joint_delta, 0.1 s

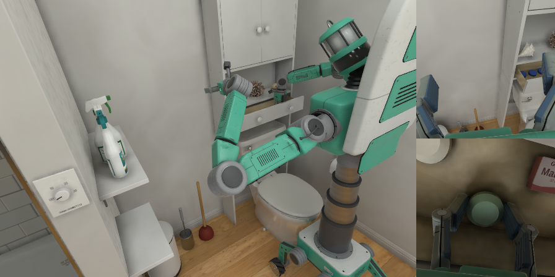R joints 103 21 66 70 -76 -72 -136, 651 -188 978, 11 0 -99, 2 -100 0, 45. L joints 139 101 88 141 77 58 49, 396 422 1338, 97 -19 -16, -16 -97 18, 116. Torso joints 347. Base. Camera -481 926 1602, 80 -38 -46, -48 -87 -11

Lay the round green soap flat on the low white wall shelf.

R535500505497525470490486 L500501500500500500499500 B500500500
